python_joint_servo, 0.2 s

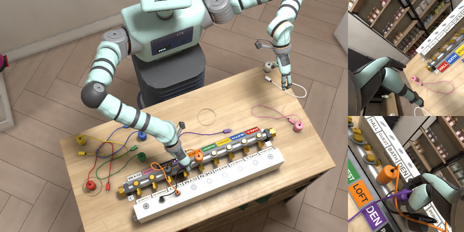R joints 115 56 -116 101 -120 44 -124, 573 -141 100, 1 -2 -100, 97 25 0, 27, tips 11 15 104, 20 54 105, 6 56 105. L joints 107 101 -75 122 117 -87 74, 442 309 278, 0 0 -100, -100 0 0, 81, tips 13 10 103, 18 -89 104, 3 -90 105. Torso joints 256. Base. Camera 970 -275 1572, -38 11 -92, 37 93 -4
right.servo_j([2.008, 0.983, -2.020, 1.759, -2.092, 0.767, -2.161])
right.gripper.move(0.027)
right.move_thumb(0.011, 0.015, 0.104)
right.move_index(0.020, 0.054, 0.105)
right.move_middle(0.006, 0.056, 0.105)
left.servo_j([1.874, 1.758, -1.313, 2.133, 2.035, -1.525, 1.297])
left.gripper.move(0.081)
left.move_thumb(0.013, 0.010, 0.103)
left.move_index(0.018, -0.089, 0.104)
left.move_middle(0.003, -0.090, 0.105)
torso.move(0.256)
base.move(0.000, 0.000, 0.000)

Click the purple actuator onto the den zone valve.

right.servo_j([2.013, 0.986, -2.019, 1.764, -2.090, 0.770, -2.164])
right.gripper.move(0.013)
right.move_thumb(0.015, 0.046, 0.094)
right.move_index(0.018, 0.040, 0.100)
right.move_middle(0.005, 0.040, 0.099)
left.servo_j([1.877, 1.762, -1.311, 2.137, 2.038, -1.528, 1.298])
